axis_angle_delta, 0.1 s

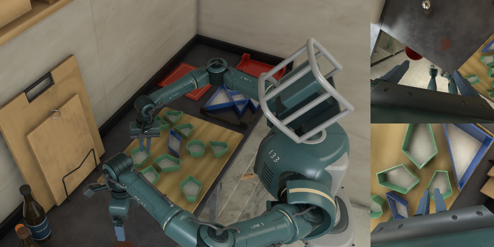R 569 -232 72, 6 2 -100, 97 25 6, 13. L 522 246 271, 0 0 -100, 0 -100 0, 110. Base. Camera 268 980 1301, 9 -74 -66, -99 -12 0

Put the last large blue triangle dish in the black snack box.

right position: 2.9 5.1 -0.1; rotation: 0.03 -0.25 0.97 4.9
left position: 0.0 0.0 0.0
